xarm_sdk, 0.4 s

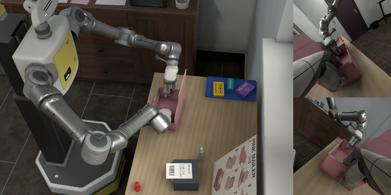R 587 -73 778, -1 15 -99, 1 99 15, 4, tips 16 36 134, 24 55 135, 7 55 133, -11 47 60. L 583 132 784, 5 -24 -97, -5 97 -24, 17, tips 17 -38 132, 25 -80 136, 10 -62 136, -11 -47 63. Base. Camera 807 -1146 2259, -17 63 -76, 98 19 -6
right.set_servo_cartesian([586.8, -73.3, 777.9, 171.4, -0.5, 179.3])
right.set_gripper_position(30)
right.move_thumb(16.1, 35.5, 134.0)
right.move_index(24.4, 55.4, 134.7)
right.move_middle(7.0, 55.3, 133.0)
right.move_ring(-10.7, 47.1, 59.9)
left.set_servo_cartesian([582.9, 131.8, 783.8, -166.2, 1.9, -176.8])
left.set_gripper_position(137)
left.move_thumb(16.7, -38.2, 132.3)
left.move_index(24.7, -80.4, 135.5)
left.move_middle(9.9, -61.7, 136.1)
left.move_ring(-11.3, -47.4, 63.2)
base.move(0.0, 0.0, 0.0)

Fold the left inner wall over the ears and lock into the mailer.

right.set_servo_cartesian([585.8, -73.9, 775.2, 171.2, -1.0, 179.4])
right.set_gripper_position(3)
right.move_thumb(22.1, 69.6, 119.0)
right.move_index(20.2, 34.4, 122.7)
right.move_middle(5.7, 45.8, 127.8)
right.move_ring(-11.0, 46.4, 60.9)
left.set_servo_cartesian([582.2, 131.9, 781.0, -164.9, 0.5, -176.3])
left.set_gripper_position(0)
left.move_thumb(20.7, -71.8, 118.4)
left.move_index(24.1, -72.2, 133.6)
left.move_middle(5.3, -37.5, 125.1)
left.move_ring(-11.3, -46.5, 61.9)
